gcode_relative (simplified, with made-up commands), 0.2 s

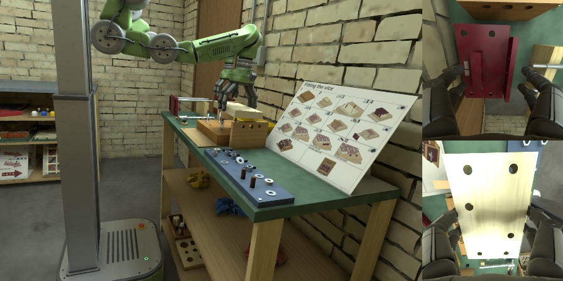R 462 -253 997, -7 0 -100, -100 -4 7, 108, tips 18 -63 147, 18 61 147, -18 61 147, -18 -63 147. L 652 299 978, 0 0 -100, -100 -3 0, 102, tips 18 59 147, 18 -59 147, -18 -59 147, -18 58 146. Base. Camera 30 -1132 1153, 34 89 -29, 94 -34 8

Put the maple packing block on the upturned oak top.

T1 G91 G1 X-5.6 Y44.4 Z0.9 A-0.7 B-1.0 C-0.1 S93.1
T2 G91 G1 X0.0 Y0.0 Z0.0 A0.0 B0.0 C0.0 S101.6
